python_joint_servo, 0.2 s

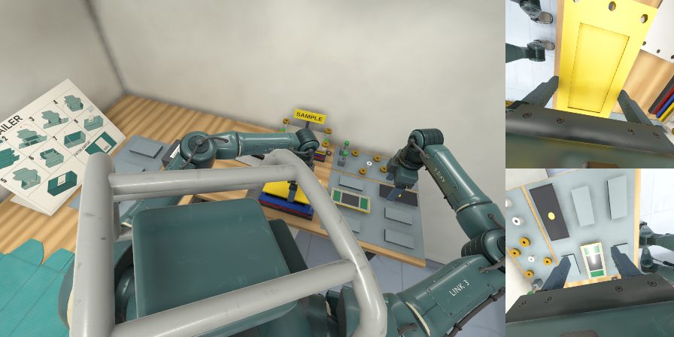R joints 100 55 -99 73 -85 92 -66, 534 -397 997, 0 -2 -100, -100 9 0, 75. L joints 98 -9 -105 57 -75 80 -32, 502 -95 949, 0 0 -100, 100 -9 0, 108. Torso joints 392. Base. Camera -26 -53 1654, 62 13 -77, 23 -97 2
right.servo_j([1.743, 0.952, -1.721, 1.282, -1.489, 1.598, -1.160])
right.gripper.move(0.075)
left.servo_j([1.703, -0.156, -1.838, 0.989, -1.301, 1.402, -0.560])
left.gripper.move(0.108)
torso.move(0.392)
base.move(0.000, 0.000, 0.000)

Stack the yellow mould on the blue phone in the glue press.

left.servo_j([1.693, -0.157, -1.844, 0.988, -1.307, 1.394, -0.560])
left.gripper.move(0.099)
